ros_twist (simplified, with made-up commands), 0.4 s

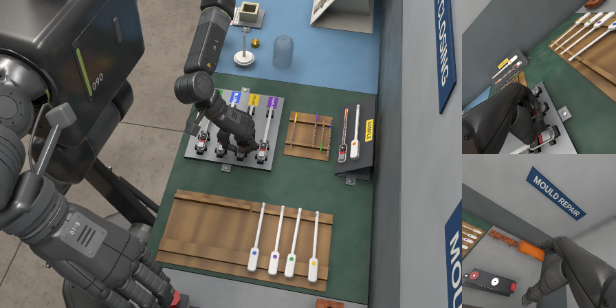R 310 -384 494, 0 0 -100, 100 0 0, 96, tips 15 -12 123, 21 106 124, 4 106 125, -13 107 122, -28 104 102. L 253 187 16, 2 -1 -100, -99 -17 -2, 0, tips 18 -38 106, 19 -54 106, 6 -43 74, -10 -40 67, -21 -39 59. Base. Camera 532 -590 1102, -22 56 -80, 93 36 0

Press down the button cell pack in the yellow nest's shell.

right_twist: {linear: {x: 0.001, y: 0.000, z: 0.000}, angular: {x: 0.00, y: 0.00, z: 0.00}}
right_gripper: {position: 0.096}
right_thumb: {thumb_x: 0.000, thumb_y: 0.000, thumb_z: 0.000}
right_index: {index_x: 0.000, index_y: 0.000, index_z: 0.000}
right_middle: {middle_x: 0.000, middle_y: 0.000, middle_z: 0.000}
right_ring: {ring_x: 0.000, ring_y: 0.000, ring_z: 0.000}
right_little: {little_x: 0.000, little_y: 0.000, little_z: 0.000}
left_twist: {linear: {x: 0.004, y: 0.001, z: 0.027}, angular: {x: 0.00, y: 0.00, z: 0.00}}
left_gripper: {position: 0.001}
left_thumb: {thumb_x: 0.000, thumb_y: 0.000, thumb_z: 0.000}
left_index: {index_x: 0.000, index_y: -0.003, index_z: 0.003}
left_middle: {middle_x: 0.000, middle_y: 0.000, middle_z: 0.000}
left_ring: {ring_x: 0.000, ring_y: 0.000, ring_z: 0.000}
left_little: {little_x: 0.000, little_y: 0.000, little_z: 0.000}
cmd_vel: {linear: {x: 0.000, y: 0.000}, angular: {z: 0.000}}
